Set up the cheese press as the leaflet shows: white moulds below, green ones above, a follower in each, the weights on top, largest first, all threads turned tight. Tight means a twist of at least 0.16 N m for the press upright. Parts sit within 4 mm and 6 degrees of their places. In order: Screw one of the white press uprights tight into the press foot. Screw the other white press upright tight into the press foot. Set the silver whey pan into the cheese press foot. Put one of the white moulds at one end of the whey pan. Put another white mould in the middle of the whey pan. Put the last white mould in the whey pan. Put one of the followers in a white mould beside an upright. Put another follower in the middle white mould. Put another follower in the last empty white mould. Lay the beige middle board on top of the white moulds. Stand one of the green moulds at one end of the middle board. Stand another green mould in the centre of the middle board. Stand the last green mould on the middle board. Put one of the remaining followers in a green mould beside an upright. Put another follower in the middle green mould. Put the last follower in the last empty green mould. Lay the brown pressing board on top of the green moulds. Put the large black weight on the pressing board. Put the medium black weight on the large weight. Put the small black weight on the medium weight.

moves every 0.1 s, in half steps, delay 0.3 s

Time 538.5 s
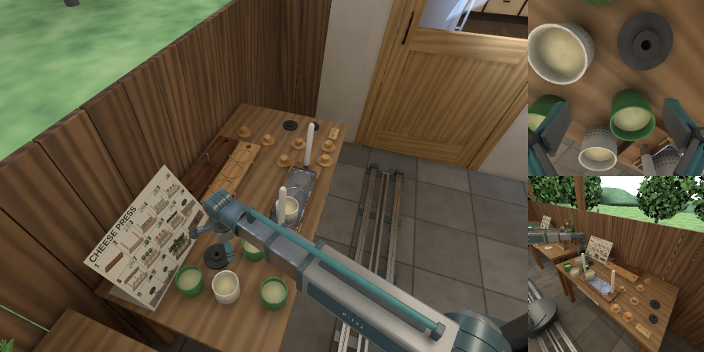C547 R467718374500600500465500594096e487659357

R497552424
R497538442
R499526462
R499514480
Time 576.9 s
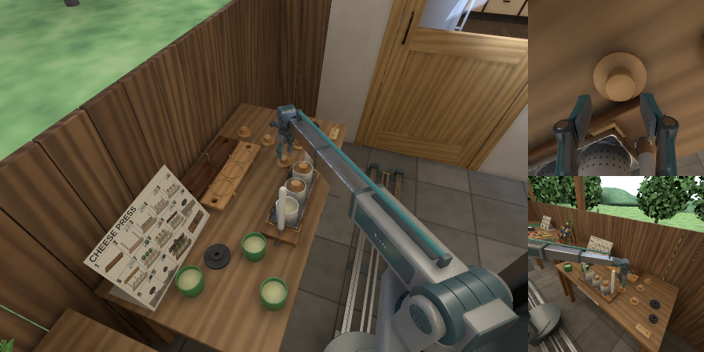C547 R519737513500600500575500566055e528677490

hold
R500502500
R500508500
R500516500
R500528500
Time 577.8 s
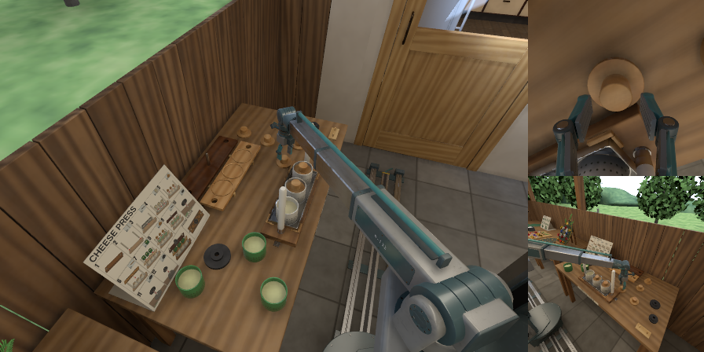C547 R519741514500600500576500565055e528680491

hold
hold
R500500500500500500460
R500500500500500500460
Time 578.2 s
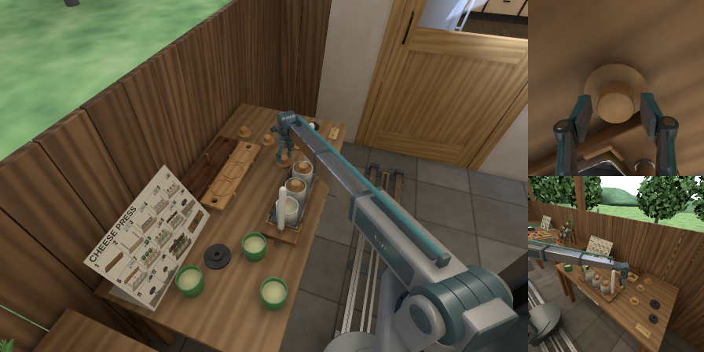C547 R519746514500600500576500565055e528685491

R500500500500500500460
hold
R500500500500500500460
R500500500500500500490
R500500500500500500490
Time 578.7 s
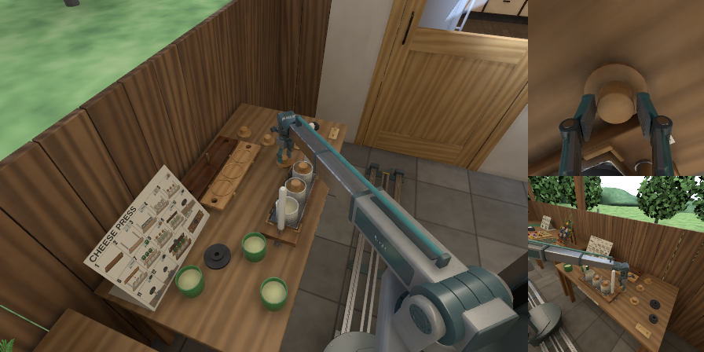C547 R519746514500600500576500565040e528685491

R500500500500500500490
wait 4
R498488499
R495472493500502500500
R481450476500504500500
R467432453500508500500
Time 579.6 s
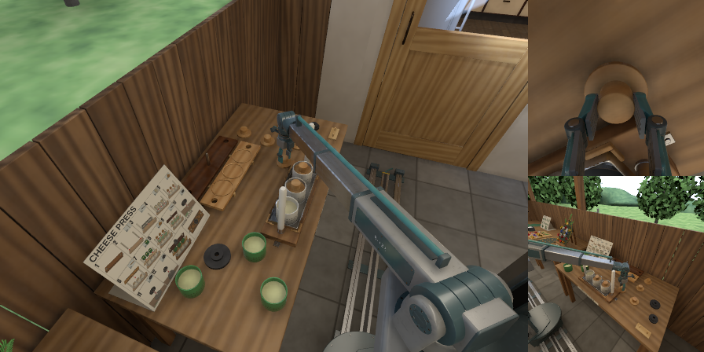C547 R519746514500600500576500565038e528685491

R459424431501510498500
R461422416501512498500
R470422406500512500500
R483426398497512500500
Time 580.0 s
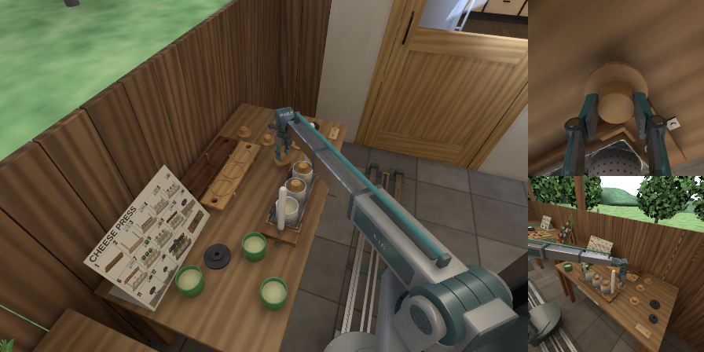C547 R516737509500600500578500562038e526678487

R494428394497510500500
R502432391500510500500
R506438389500512500500
R510446384500512500500
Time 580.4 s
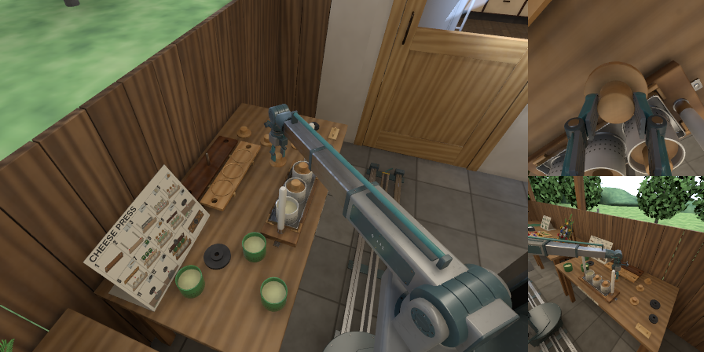C547 R511725494500600500582500557038e521666472

R514456383500512500500
R517464380500512500500
R519474377497512500500
R522482376497512500500
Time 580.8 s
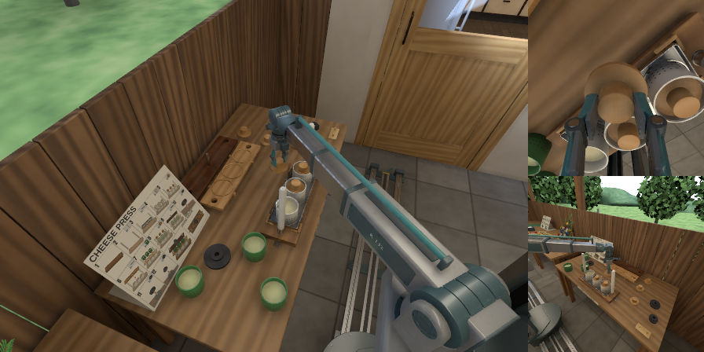C547 R512713472500600501586500551038e523656452

R525492376500512500500
R525500376500512500500
R524518383500512500500
R520532401497512500500
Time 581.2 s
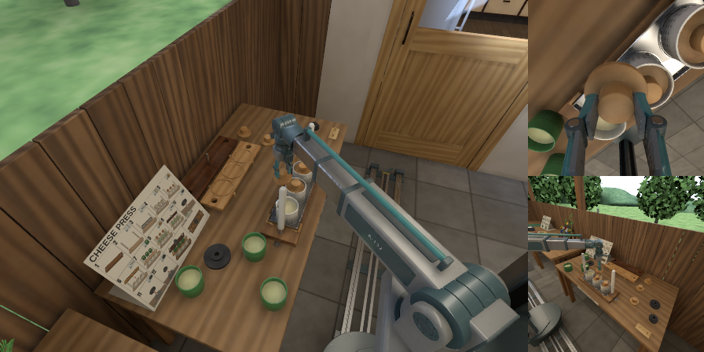C547 R515708450500600500590500544038e527651431

R513540432498510499500
R507538464
R503524487500504500500
hold
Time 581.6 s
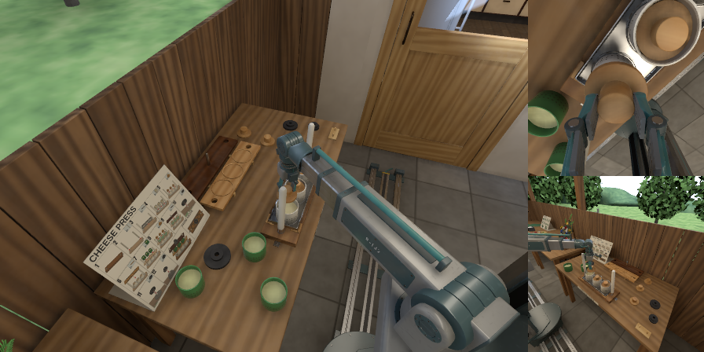C547 R519712430500600500593500537038e532653410

hold
hold
R498508499
R500518497
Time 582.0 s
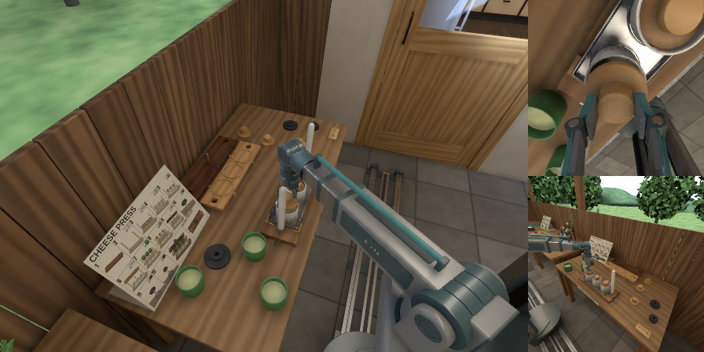C547 R520716427500600500594500535038e533657406

R500528497
R500534500
R500536500
R500534500
R500526500
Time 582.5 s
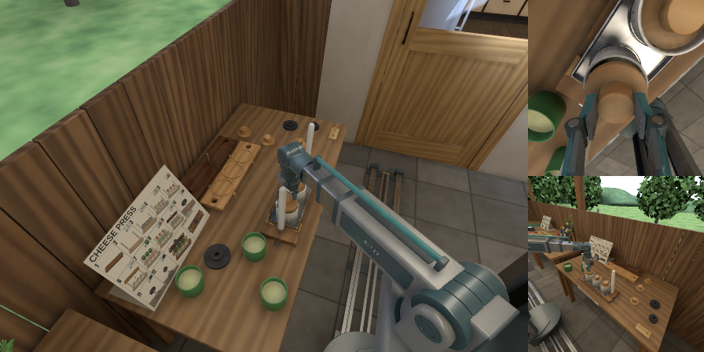C547 R520718427500600500594500535038e533659406

R500518500500500500516
R500510500
hold
hold
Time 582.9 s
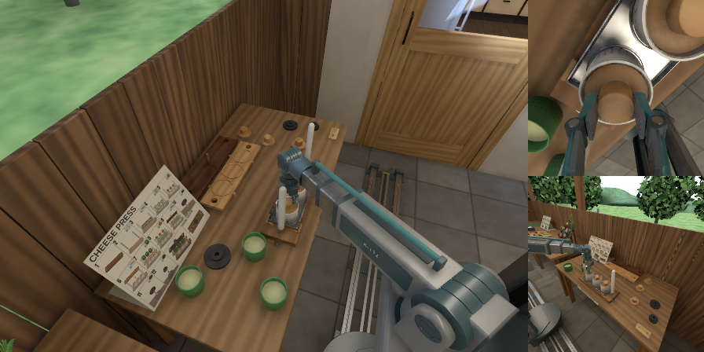C547 R520724427500600500594500535038e533664406

hold
hold
hold
hold
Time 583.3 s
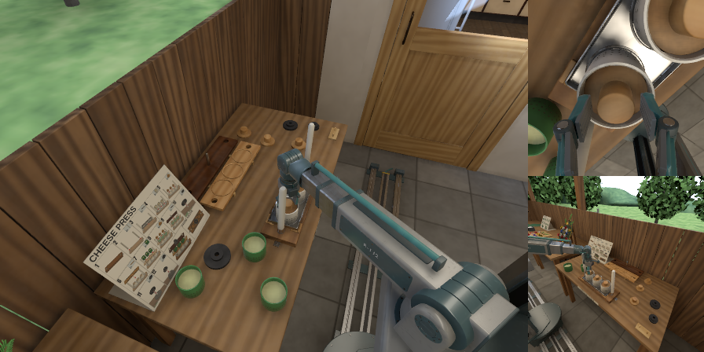C547 R520726427500600500594500535055e533665406

R500486500
R500466500500500503500
R496436505501506511500
R488416514500514521490
R476410534499520531500
R462418557500524537500
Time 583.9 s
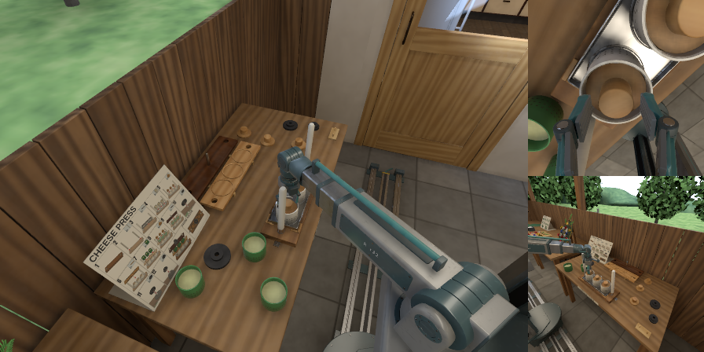C547 R520722427499600500594501535055e533663406

R446442578500526540500
R434468591500526540500
R424498598499526541500
R421522598499526541500
